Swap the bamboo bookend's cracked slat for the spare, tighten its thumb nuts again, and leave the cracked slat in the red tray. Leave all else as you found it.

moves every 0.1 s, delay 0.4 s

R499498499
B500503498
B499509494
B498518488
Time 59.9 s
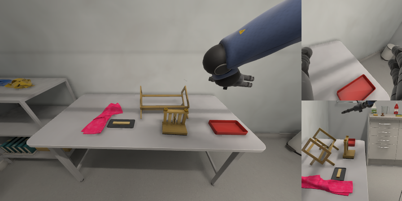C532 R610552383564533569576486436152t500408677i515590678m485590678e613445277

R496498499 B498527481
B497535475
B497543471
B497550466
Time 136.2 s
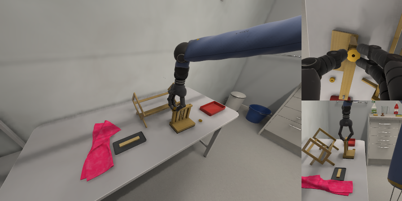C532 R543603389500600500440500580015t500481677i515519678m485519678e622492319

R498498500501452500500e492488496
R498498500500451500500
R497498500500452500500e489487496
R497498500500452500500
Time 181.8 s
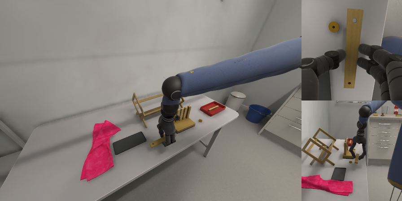C532 R520625348499599514544513411021t500478676i515522677m485521678e620505327

R538473541497500499500e526500478
R539479543491500498500e513498487
R539485546486500498500e496486493
R539490546483500498500e479476501
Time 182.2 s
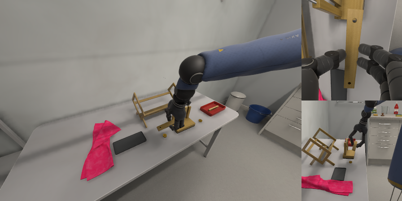C532 R532605361497595531543530415021t500478676i515522677m485521678e633493312

R534495541485500498500e473480508
R529500533489500498500e477493514
R517503518495500498500e487501511
R505501505
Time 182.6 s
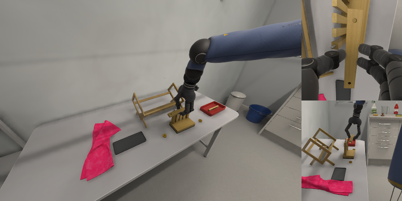C532 R550597380498599514543514411021t500478676i515522677m485521678e638490305

R500499499501501499500
hold
R498499499
hold
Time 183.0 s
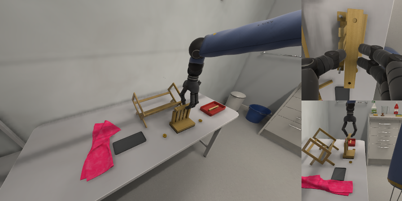C532 R561598391499600500544500410021t500478676i515522677m485521678e629484308

hold
hold
R500498499
R500497499
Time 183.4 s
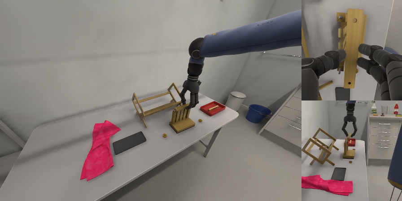C532 R561598391500600500543500410021t500478676i515522677m485521678e629484309

hold
R499498499
hold
R499499499
R498500503
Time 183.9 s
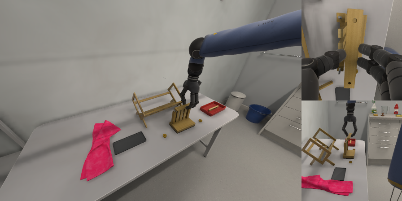C532 R561598391500600500543500410021t500478676i515522677m485521678e629484308

R494502512500499500500
R492504518
R493504515
R495502508
R498501502
R499502499
